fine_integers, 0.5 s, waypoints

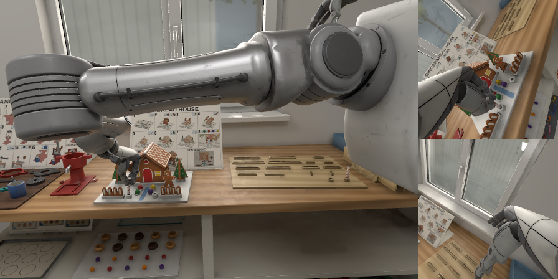R 539 -53 1395, 17 28 -94, 98 4 19, 104, tips 9 -10 133, 25 112 135, 7 113 135, -11 113 131. L 483 628 930, 23 13 -97, -75 65 -9, 0, tips 17 -41 134, 26 -54 136, 6 -56 135, -11 -46 60. Base. Camera -309 477 1281, 95 -15 -27, -16 -99 -2
53875,-5307,139518,-20714,-22200,-5034,10370,876,-996,13308,2489,11223,13492,652,11268,13535,-1138,11307,13135,48295,62850,92986,-12117,26097,282,0,1696,-4079,13387,2621,-5421,13552,629,-5602,13535,-1075,-4642,6013,0,0,0

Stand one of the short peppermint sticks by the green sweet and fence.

53892,-5329,139512,-20717,-22202,-5042,10370,877,-993,13308,2491,11221,13493,655,11266,13535,-1140,11305,13136,48179,62742,92333,-12033,26156,19,0,1789,-5132,13078,2448,-4910,13360,654,-5062,13306,-1071,-4562,6077,14,-19,5
